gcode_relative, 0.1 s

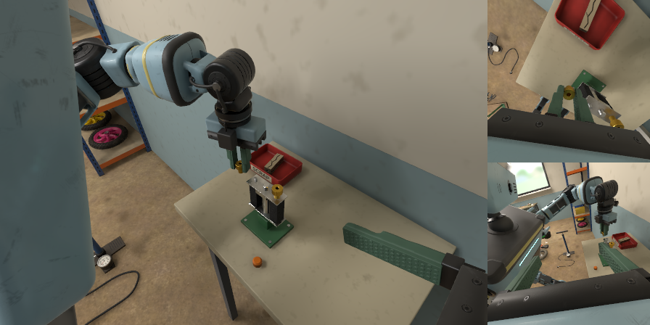R 389 -138 325, -20 94 -29, 98 21 0, 110. L 512 199 142, 1 0 -100, 49 -87 0, 20. Base. Camera 303 -190 541, 37 65 -67, 84 -54 -7

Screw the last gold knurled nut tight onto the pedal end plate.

T2 G91 G1 X0.4 Y-5.4 Z9.2 A-0.2 B-0.1 C10.6 S0.5
